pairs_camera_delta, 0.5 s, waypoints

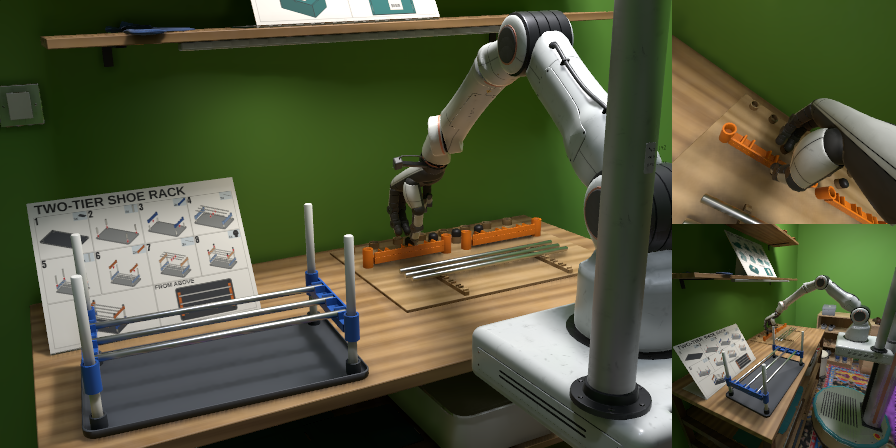R 178 17 1715, 4 96 29, -39 -26 88, 36, tips 21 38 176, 34 95 178, 9 95 178, -14 57 94, -30 56 84. Base. Camera 602, -4 -96 -29

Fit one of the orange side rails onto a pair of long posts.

position x=+0 y=+42 z=+13 grip=-11 thumb thumb_x=+0 thumb_y=+6 thumb_z=+0 index index_x=+0 index_y=-5 index_z=+0 middle middle_x=+0 middle_y=-8 middle_z=+0 ring ring_x=+0 ring_y=+0 ring_z=+0 little little_x=+0 little_y=+0 little_z=+0 | base forward=+0 left=+0 turn_left=+0.0
